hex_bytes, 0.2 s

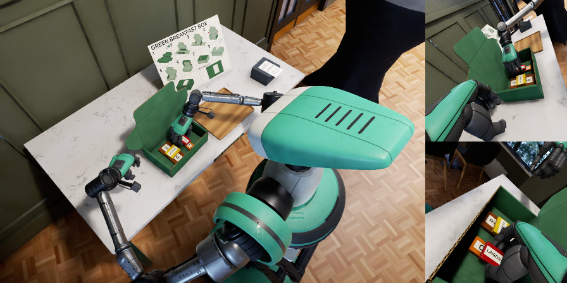R -101 1054 671, -1 100 -1, -61 -2 -79, 34, tips 15 20 124, 21 69 126, 4 69 125, -13 68 121, -28 90 109. L -266 919 443, 7 98 18, -17 19 -97, 30, tips 15 -25 124, 21 -70 125, 4 -69 125, -13 -70 121, -28 -72 109. Base. Camera 1864, 3 85 53, 100 -3 0

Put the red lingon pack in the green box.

80580274D800800800A128007BE80180182980380081B8017FC8228008008008007B478979988C89D690B17800800800800800800800800800800800800800800800800800800
